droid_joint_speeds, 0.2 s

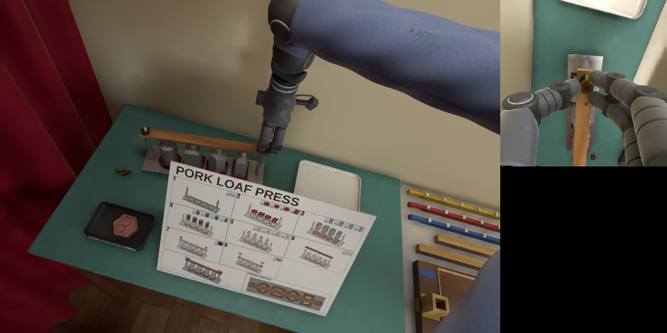R joints 120 36 -121 101 -73 21 -32, 787 -238 997, 0 0 -100, -100 -7 0, 7, tips 0 -15 177, 15 14 178, -15 16 178. Torso joints 630. Base. Camera 284 -190 1608, 56 -2 -83, 16 -98 13

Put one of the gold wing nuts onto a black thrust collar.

[-0.03, 0.00, 0.00, 0.00, 0.02, -0.03, 0.01, 1.00, 0.000, 0.000, 0.000, 0.000, 0.000, 0.000, 0.000, 0.000, 0.000, 0.000, 0.000, 0.000, 0.00]
